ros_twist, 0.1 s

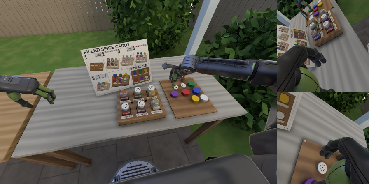R 534 -322 92, -5 1 -100, 96 -28 -5, 59, tips 15 10 125, 24 84 126, 7 84 125, -10 40 66, -21 39 59. L 412 332 211, -1 0 -100, -17 99 0, 61, tips 15 -9 125, 24 -85 126, 6 -85 125, -10 -40 66, -21 -39 60. Base. Head -11 50. Camera 98 -14 571, 63 -12 -77, -19 -98 0

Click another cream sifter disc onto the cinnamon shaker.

right_twist: {linear: {x: 0.037, y: -0.089, z: -0.046}, angular: {x: -0.09, y: -0.11, z: -1.15}}
right_gripper: {position: 0.059}
right_thumb: {thumb_x: 0.000, thumb_y: 0.000, thumb_z: 0.000}
right_index: {index_x: 0.000, index_y: 0.000, index_z: 0.000}
right_middle: {middle_x: 0.000, middle_y: 0.000, middle_z: 0.000}
right_ring: {ring_x: 0.000, ring_y: 0.000, ring_z: 0.000}
right_little: {little_x: 0.000, little_y: 0.000, little_z: 0.000}
left_twist: {linear: {x: 0.000, y: 0.000, z: 0.000}, angular: {x: 0.00, y: 0.00, z: 0.00}}
left_gripper: {position: 0.061}
left_thumb: {thumb_x: 0.000, thumb_y: 0.000, thumb_z: 0.000}
left_index: {index_x: 0.000, index_y: 0.000, index_z: 0.000}
left_middle: {middle_x: 0.000, middle_y: 0.000, middle_z: 0.000}
left_ring: {ring_x: 0.000, ring_y: 0.000, ring_z: 0.000}
left_little: {little_x: 0.000, little_y: 0.000, little_z: 0.000}
cmd_vel: {linear: {x: 0.000, y: 0.000}, angular: {z: 0.00}}
head: {pan: 0.00, tilt: 0.00}
